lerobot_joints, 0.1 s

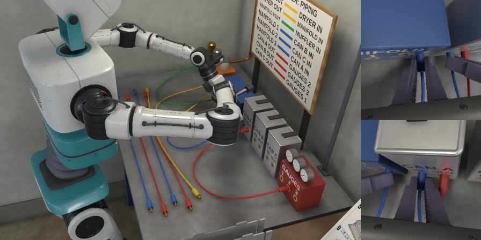R joints 88 38 -104 94 -115 50 -94, 609 -136 903, 49 20 -85, -23 -91 -34, 14. L joints 80 12 -93 61 92 -46 38, 631 -62 903, 29 -52 -81, -22 -86 47, 14. Torso joints 392. Base. Camera -178 -1025 1815, 40 68 -61, 86 -51 0
{"right_j1.pos": 88.3, "right_j2.pos": 37.8, "right_j3.pos": -104.4, "right_j4.pos": 93.7, "right_j5.pos": -115.2, "right_j6.pos": 50.0, "right_j7.pos": -94.0, "right_grip.pos": 11, "left_j1.pos": 79.8, "left_j2.pos": 12.0, "left_j3.pos": -92.5, "left_j4.pos": 61.5, "left_j5.pos": 92.2, "left_j6.pos": -45.8, "left_j7.pos": 37.7, "left_grip.pos": 11, "t1.pos": 391.8, "forward.pos": 0.0, "left.pos": 0.0, "turn_left.pos": 0.0}

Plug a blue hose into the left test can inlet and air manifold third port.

{"right_j1.pos": 88.3, "right_j2.pos": 37.9, "right_j3.pos": -104.5, "right_j4.pos": 94.3, "right_j5.pos": -115.7, "right_j6.pos": 50.1, "right_j7.pos": -93.3, "right_grip.pos": 0, "left_j1.pos": 79.9, "left_j2.pos": 12.3, "left_j3.pos": -92.6, "left_j4.pos": 62.1, "left_j5.pos": 92.1, "left_j6.pos": -45.9, "left_j7.pos": 38.1, "left_grip.pos": 0, "t1.pos": 391.9, "forward.pos": 0.0, "left.pos": 0.0, "turn_left.pos": 0.0}
